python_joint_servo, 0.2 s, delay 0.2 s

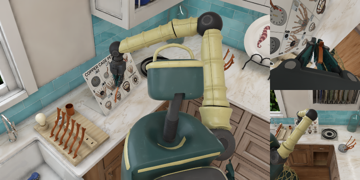R joints 131 15 54 104 -53 -63 103, 672 65 199, 1 -1 -100, -58 -81 0, 5. Torso joints 674. Base. Camera -444 258 1143, 72 -19 -66, -24 -97 1
arm.servo_j([2.290, 0.254, 0.938, 1.808, -0.923, -1.103, 1.789])
arm.gripper.move(0.005)
torso.move(0.674)
base.move(0.000, 0.000, 0.000)

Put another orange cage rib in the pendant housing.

arm.servo_j([2.281, 0.429, 0.886, 1.814, -0.997, -1.162, 1.520])
arm.gripper.move(0.000)
